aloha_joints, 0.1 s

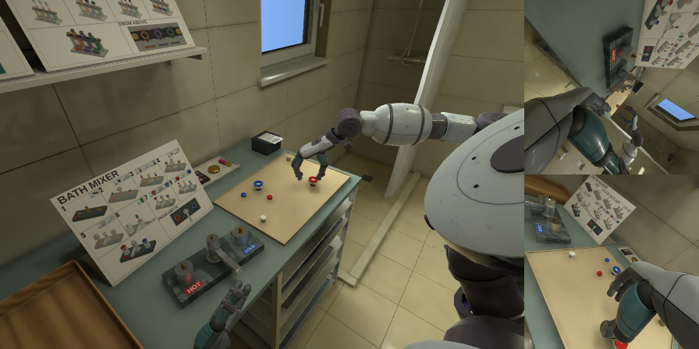R joints 147 80 -109 114 91 -53 4, 687 -385 906, 0 0 -100, 86 51 0, 51, tips 21 22 153, 34 94 154, 9 94 154. L joints 26 28 21 137 108 -71 114, 503 178 973, 7 -85 52, -45 44 78, 119, tips 21 14 152, 30 -130 154, 6 -130 154. Torso joints 287. Base. Camera 236 388 1504, 56 -61 -56, -75 -67 -1
[0.460, 0.485, 0.368, 2.389, 1.891, -1.236, 1.995, 1.00, 0.021, 0.014, 0.152, 0.030, -0.130, 0.154, 0.006, -0.130, 0.154, 2.557, 1.396, -1.895, 1.995, 1.594, -0.930, 0.071, 0.43, 0.021, 0.022, 0.153, 0.034, 0.094, 0.154, 0.009, 0.094, 0.154, 0.287, 0.000, 0.000, 0.000]

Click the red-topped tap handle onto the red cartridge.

[0.461, 0.484, 0.368, 2.388, 1.892, -1.236, 1.994, 1.00, 0.021, 0.014, 0.152, 0.030, -0.130, 0.154, 0.006, -0.130, 0.154, 2.511, 1.433, -1.865, 1.882, 1.793, -0.955, -0.297, 0.43, 0.021, 0.022, 0.153, 0.034, 0.094, 0.154, 0.009, 0.094, 0.154, 0.287, 0.000, 0.000, 0.000]
